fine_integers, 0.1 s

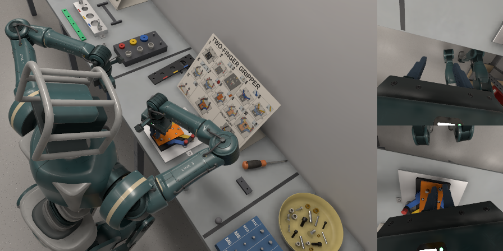R 353 -30 850, 0 0 -100, -15 99 0, 14. L 325 225 906, 0 0 -100, -26 -97 0, 65. Base. Camera -166 -463 1995, 47 27 -84, 65 -75 13
35278,-3029,85030,-2285,31306,-55,1386,32528,22537,90644,31139,-4113,13,6516,0,0,0

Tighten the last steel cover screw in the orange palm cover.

35276,-3032,84930,-10048,29729,-43,1386,32535,22543,90618,31135,-4109,9,6516,-4,8,1
